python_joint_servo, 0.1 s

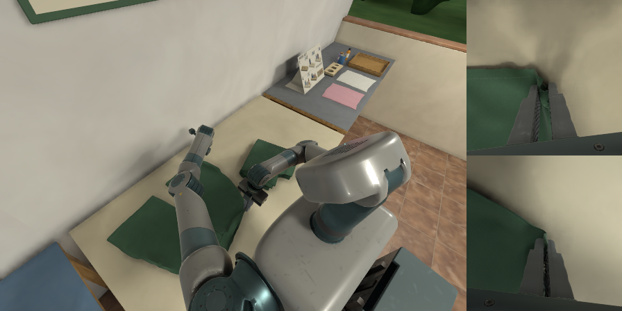R joints 45 38 -76 140 -127 100 173, 351 -129 35, 2 8 -100, -99 -16 -4, 3. L joints 65 -13 -71 40 43 -82 72, 743 -111 18, 23 8 -97, 34 -94 0, 13. Torso joints 756. Base. Camera 58 263 955, 48 -45 -75, -64 -77 5
right.servo_j([0.787, 0.669, -1.332, 2.438, -2.214, 1.747, 3.017])
right.gripper.move(0.003)
left.servo_j([1.142, -0.234, -1.243, 0.698, 0.748, -1.425, 1.255])
left.gripper.move(0.013)
torso.move(0.756)
base.move(0.000, 0.000, 0.000)

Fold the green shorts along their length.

right.servo_j([0.788, 0.669, -1.331, 2.437, -2.210, 1.747, 3.017])
right.gripper.move(0.000)
left.servo_j([1.139, -0.232, -1.239, 0.692, 0.751, -1.418, 1.249])
left.gripper.move(0.006)
